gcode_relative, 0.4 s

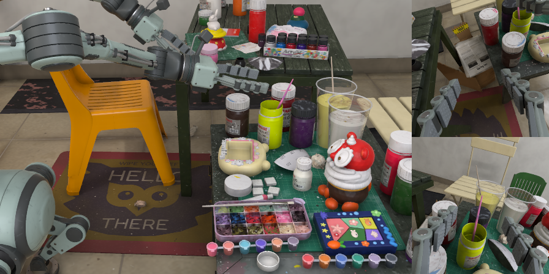R 786 152 185, 95 15 -26, 16 -99 0, 75. L 621 329 177, 75 -7 -65, -9 -100 0, 69. Camera 658 -894 631, 0 87 -50, 100 -1 -1

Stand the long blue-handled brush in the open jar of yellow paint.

T1 G91 G1 X-49.8 Y-8.4 Z39.4 A0.1 B-0.4 C-0.1 S116.0
